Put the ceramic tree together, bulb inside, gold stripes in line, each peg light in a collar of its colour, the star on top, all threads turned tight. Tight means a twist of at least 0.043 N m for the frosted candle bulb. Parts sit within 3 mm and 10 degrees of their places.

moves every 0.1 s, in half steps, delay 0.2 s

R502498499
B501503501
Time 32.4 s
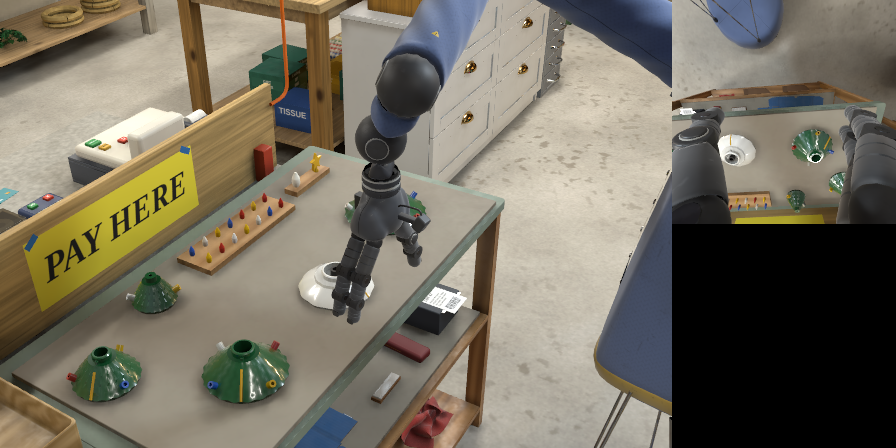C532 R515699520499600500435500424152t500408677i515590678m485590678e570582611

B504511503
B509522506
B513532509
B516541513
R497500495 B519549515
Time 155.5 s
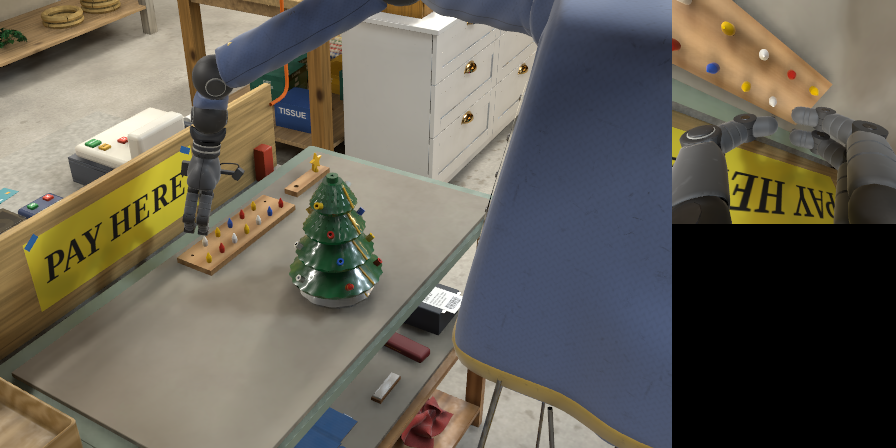C532 R416743635481597487497486401014t500481659i515518660m485518660e530607637

R501522499
hold
R503500497500500500500
hold
hold
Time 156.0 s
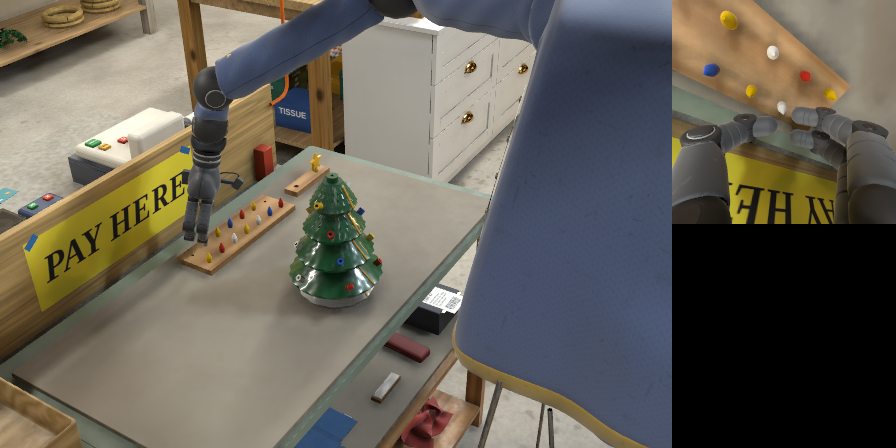C532 R415748636481597487497486401014t500481659i515518660m485518660e529611636

hold
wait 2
R500510497
R499524499
R500528497
R500520497501500501500
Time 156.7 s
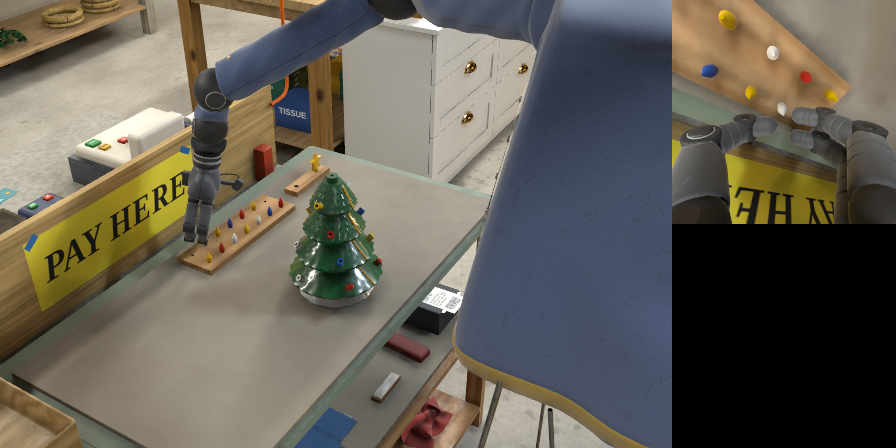C532 R415752636481597487497486401014t500481659i515518660m485518660e528613635

R503510497
R501502499t500505500i500495500m500496500
Rm500495500
Rt500505500i500494500m500495500
Rt500504500i500500499m500495500
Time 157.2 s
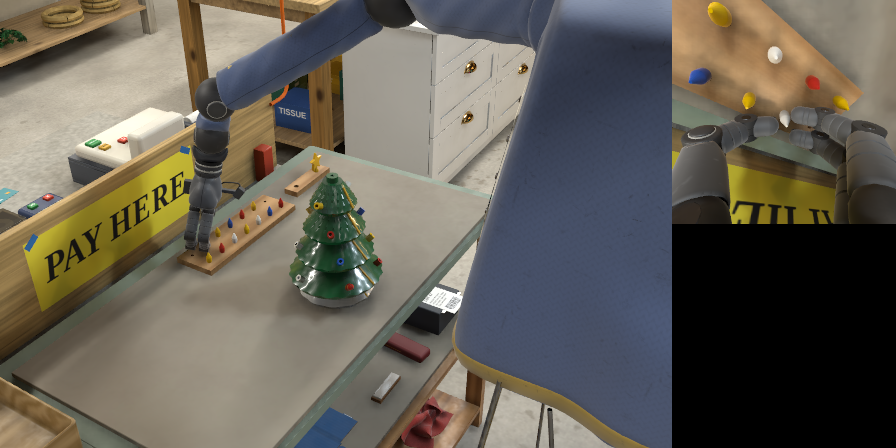C532 R415755636480597488497487401008t500484659i515515661m485515660e528616635

Rt500501500m500495500
Rt500498500m500495500
Rt500499500i500499500m500500499
Rt500500499i500498500
R501494496m500501500
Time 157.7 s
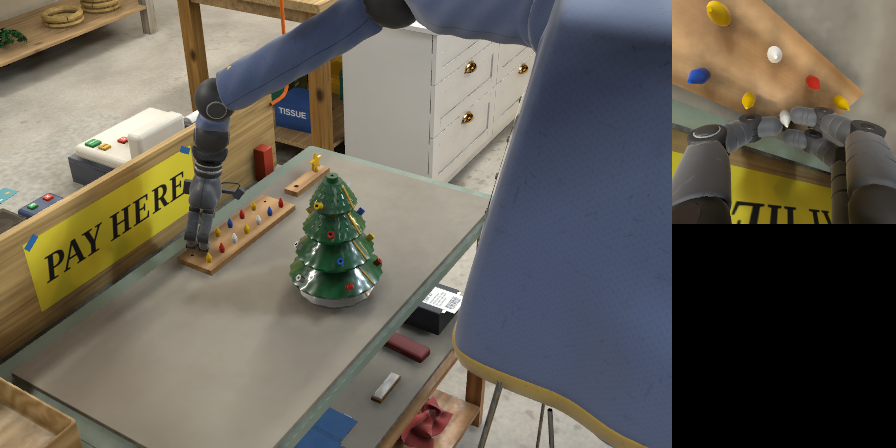C532 R415755636480597488497487401004t500486658i515516660m485509660e528616635

R501476496
R501454496t500501500
R504440493501500499500
R511444486503498494500
R528454466507496490500e486462497
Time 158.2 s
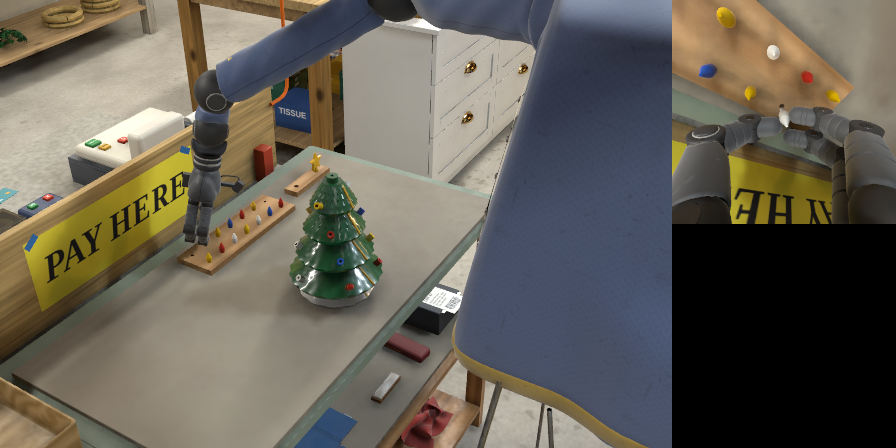C532 R416746635481597488497488401003t500486658i515515660m485510660e530611637

R546470441511492483500
R560476421512488476500
R569482408515488470500
R572480406518488467500
R575484403518486464500
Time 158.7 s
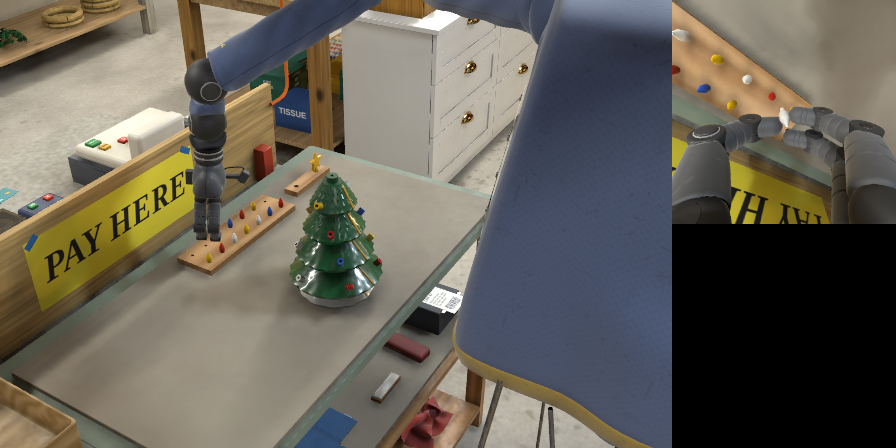C532 R428739620497600497503497400003t500487658i515515660m485510660e526600635

R575484403518484462500e415476432
R575488403516486460500e410482421
R573488407515488462500e417494422
R572490408512488464500e418484415
R569490414511488469500e424478415
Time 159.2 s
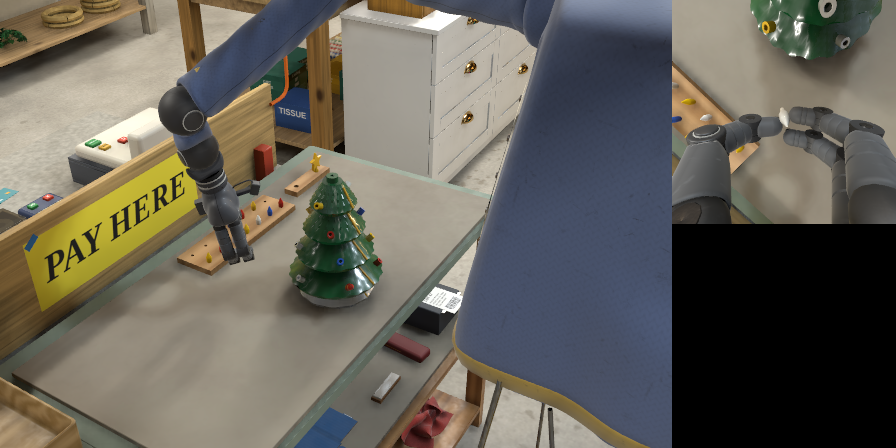C532 R449736596527595514517510402003t500487658i515515660m485510660e508593620

R562490424509492473500e432474418
R552500450505496483500e455484443
R541512478501498490500
R528518500
R523520508
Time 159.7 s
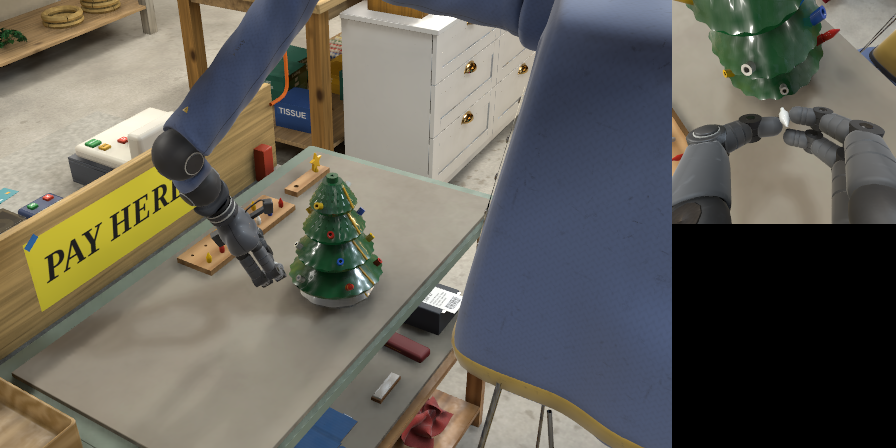C532 R464736581542588522525512404003t500487658i515515660m485510660e496587605

R511512505
R504504499
hold
hold
hold
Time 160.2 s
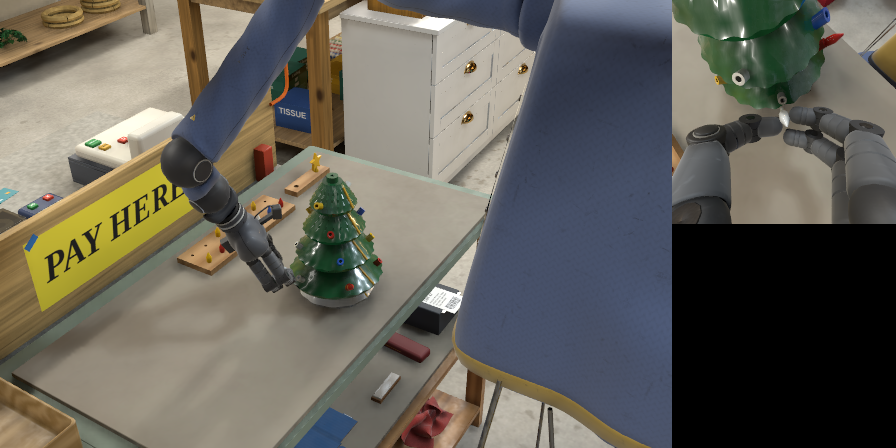C532 R467739582543588522525512404003t500487658i515515660m485510660e497590606

hold
hold
hold
hold
R508500500
R514504503
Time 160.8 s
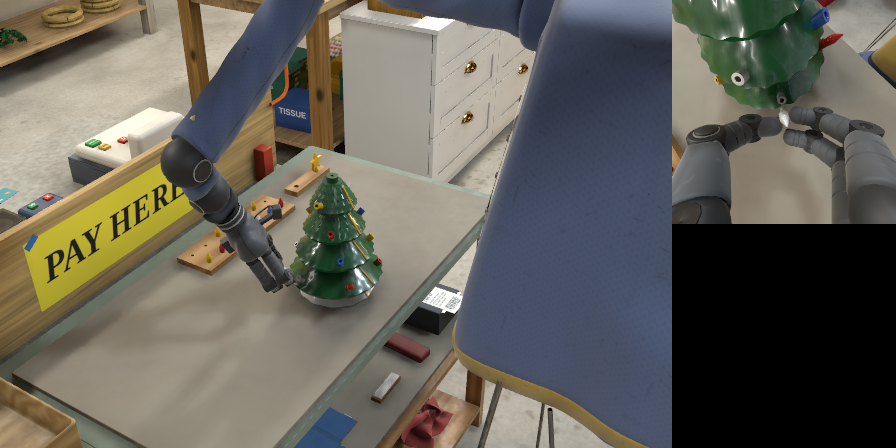C532 R467739582543588522525512404003t500487658i515515660m485510660e497590606

R516508504
R514506503
R508502500
hold
R500498497501500499500
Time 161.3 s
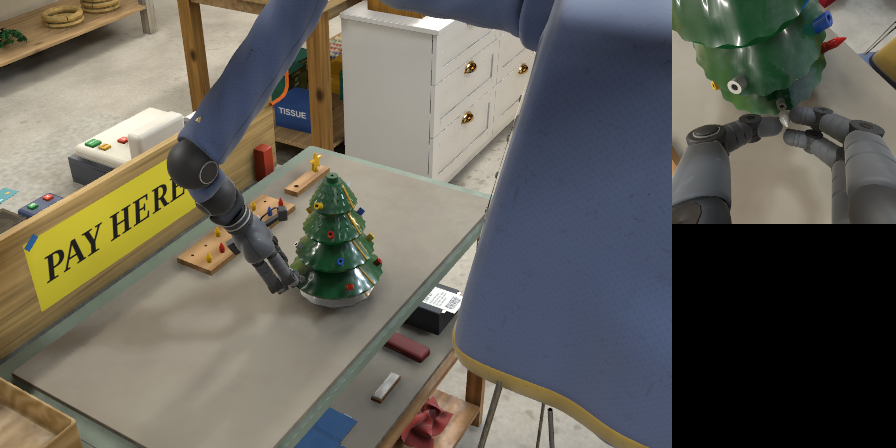C532 R470741584543588522525512404003t500487658i515515660m485510660e498591608

hold
hold
R501496499
hold
hold
